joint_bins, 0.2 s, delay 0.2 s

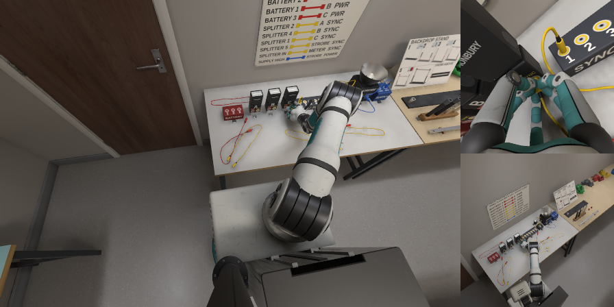R joints 37 82 77 132 45 18, 705 -329 810, 87 -1 -49, -49 1 -87, 7, tips 0 -9 141, 10 -3 141, 9 9 142, -9 9 142, -9 -3 141. Torso joints 816. Base. Camera -1 175 1741, 44 -7 -89, -17 -99 0

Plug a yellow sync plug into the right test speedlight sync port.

129 127 132 128 130 126 26 128 128 128 128 128 128 128 128 128 128 128 128 128 128 128 128 128 128 128
